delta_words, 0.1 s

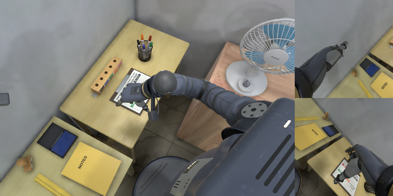R -34 680 289, 0 100 0, -99 0 17, 72, tips 15 -12 123, 15 106 124, 6 44 74, -10 40 66, -21 39 60. L -377 491 146, 0 100 0, 72 0 -70, 0, tips 64 -96 80, 23 -80 105, 5 -84 111, -13 -78 106, -31 -69 91. Base. Camera 869, 3 90 44, 100 -4 0

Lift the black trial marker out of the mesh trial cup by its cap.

R away 4 close 3t500504501i500496501m500500500r500500500l500500500 L right 2 down 2 away 3 tipaway 0t500500500i500503497m500504498r500503497l500503498 B500500500
